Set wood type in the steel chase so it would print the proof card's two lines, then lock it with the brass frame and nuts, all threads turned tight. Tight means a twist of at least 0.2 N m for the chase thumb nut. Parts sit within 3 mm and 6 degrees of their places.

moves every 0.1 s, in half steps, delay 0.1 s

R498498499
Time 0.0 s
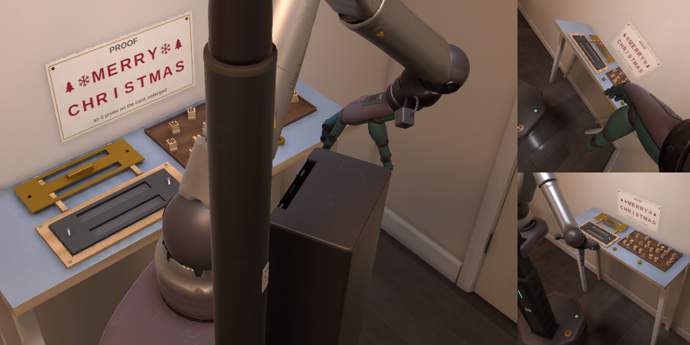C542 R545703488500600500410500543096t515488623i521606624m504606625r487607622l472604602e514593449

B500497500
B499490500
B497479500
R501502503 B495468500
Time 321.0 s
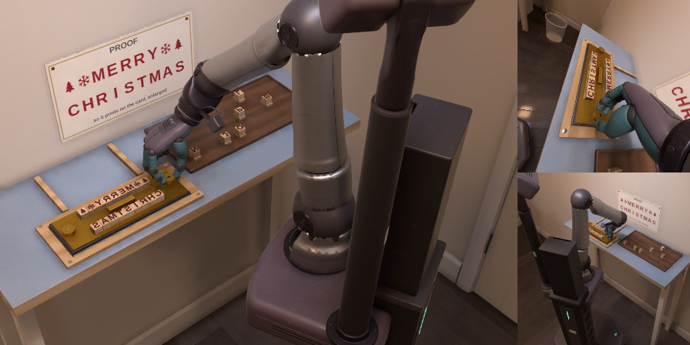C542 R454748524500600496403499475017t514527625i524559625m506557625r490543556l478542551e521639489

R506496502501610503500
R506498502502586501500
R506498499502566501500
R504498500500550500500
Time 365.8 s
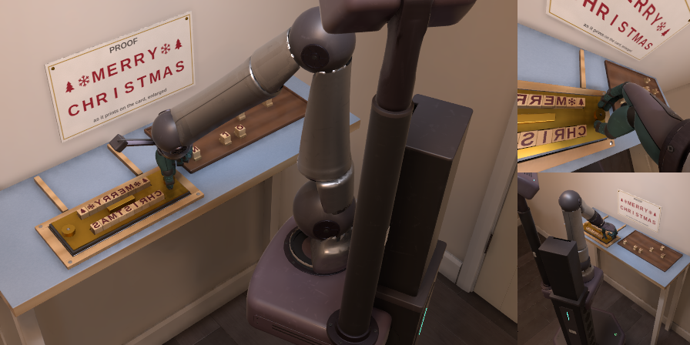C542 R455749524500600500480500598028t515525625i524568626m506568625r490540566l479539559e525638477

hold
hold
R501498503501502503500t500507500i500493500m500494500
R501500503t500505499i500496499m500498499
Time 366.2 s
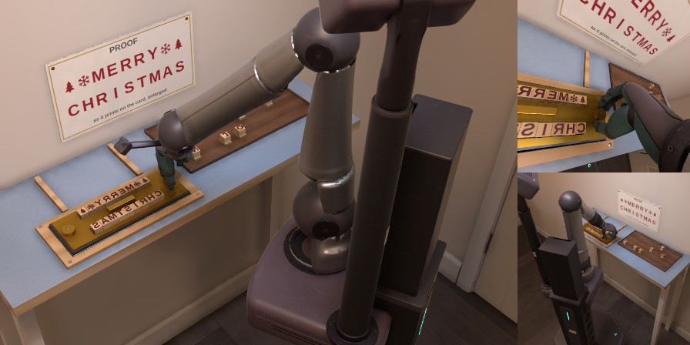C542 R455749524501600500475500597028t515525625i524568626m506568625r490540566l479539559e526638477

Rt501516496i499492498m500493498r500500498l500500499
R502500501499502502500t503527490i498488496m500489495r500500497l501500497
Rt504536484i497483494m499484493
R502500504500504500500r500500497l501501497
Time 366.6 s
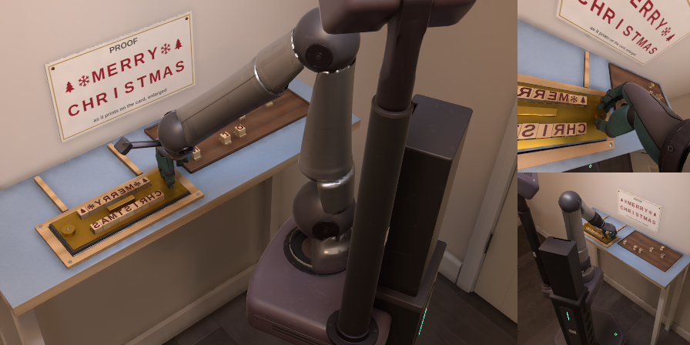C542 R455749523499600500476500597017t515531624i524562625m506563624r490540564l479539557e526638477

R502500504500522500500t504535484i497483494m499484493r500500497
R503498502500542500500l500500498
R503500502500558500500r500500497l500500498
R504500500500560500500l500500498
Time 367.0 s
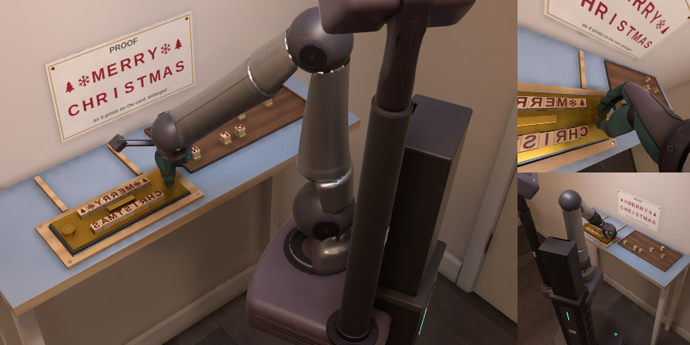C542 R454749524499600500490500600016t514531624i523561625m505563624r491540561l479540555e523638477

R506500502498544499500
R506500502498524499500i498486494r499501498l500501498
hold
Rt511534484m501483492r500501498
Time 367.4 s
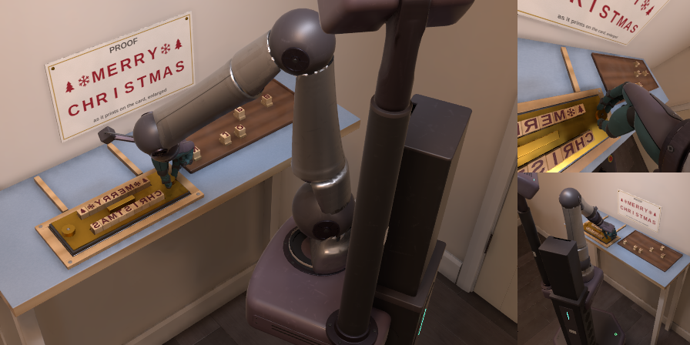C542 R454750524499600500513500599015t510532623i524560624m505563624r490541558l479540552e517639476

hold
R506498502500504500500i497486494r500501499l500501499
R505498503500520500500
R503500502500536500500
R503500502500534500500t511535484r500501499
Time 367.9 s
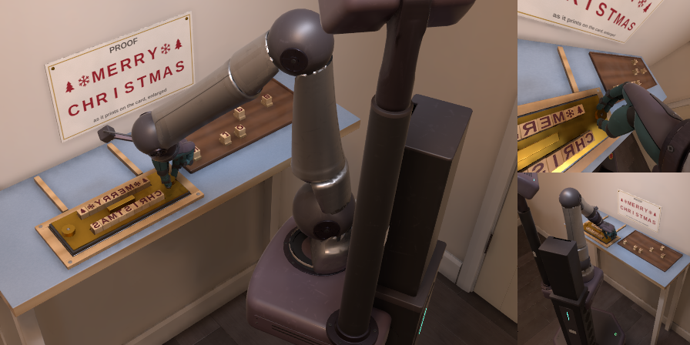C542 R454750524499600500519500598015t511532623i525560624m507563624r490542557l478542551e516639476

hold
R506498502t514535484
R506498502498504499500
hold
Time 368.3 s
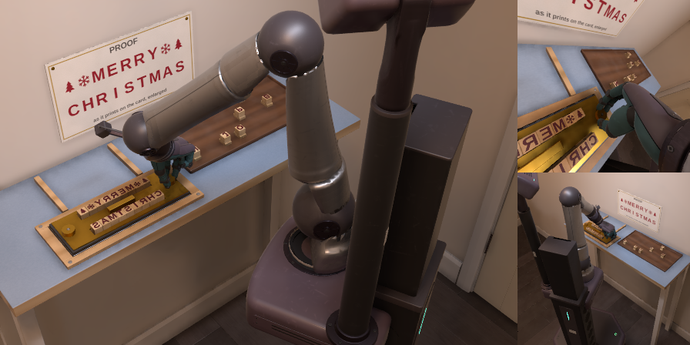C542 R454750524499600500530500595015t510532623i525559624m507563624r490543556l478542551e513639476

hold
R504498500500514500500
R504498500500522500500t514535483i496485494m498482491
R504500500500522500500
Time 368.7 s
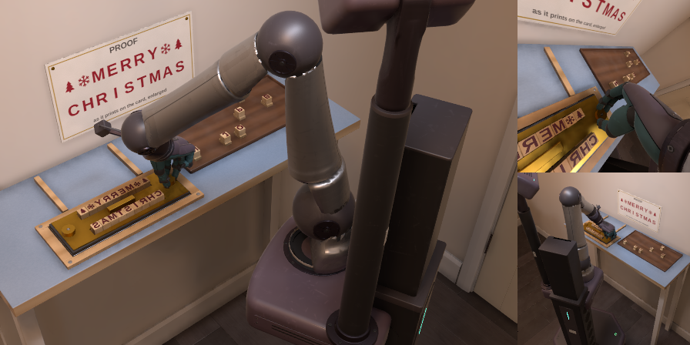C542 R454749524499600500534500594015t511532624i525560624m507563624r490543556l478542551e512640476

hold
Rt512535483m501484492
hold
hold
R505498503500518500500
